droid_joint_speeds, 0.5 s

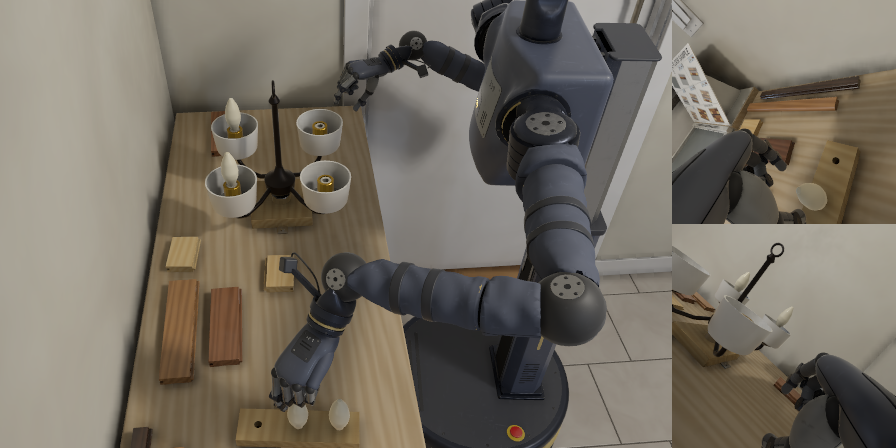R joints -29 24 35 131 79 -55 -41, 393 -324 962, 47 24 -85, 76 38 53, 32, tips 15 14 124, 15 79 126, 6 44 74, -10 40 66, -21 39 60. L joints 84 88 -97 111 47 -72 86, 464 522 973, 0 0 -100, -61 -79 0, 31, tips 15 -15 124, 15 -78 125, 6 -43 75, -10 -40 66, -22 -39 60. Torso joints 740. Base. Camera 389 1093 1894, 2 -72 -69, -100 -3 0

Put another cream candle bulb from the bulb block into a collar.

[0.00, 0.00, 0.00, 0.00, 0.00, 0.00, 0.00, 0.67, 0.000, 0.000, 0.000, 0.000, 0.000, 0.000, 0.000, 0.000, 0.000, 0.000, 0.000, 0.000, 0.000, 0.000, 0.000, -0.11, -0.04, -0.06, -0.05, -0.10, 0.12, 0.11, 0.76, 0.000, -0.013, 0.000, 0.001, 0.012, 0.000, 0.000, 0.000, 0.000, 0.000, -0.002, 0.000, 0.002, 0.000, -0.002, 0.000, 0.000, 0.000, 0.000]
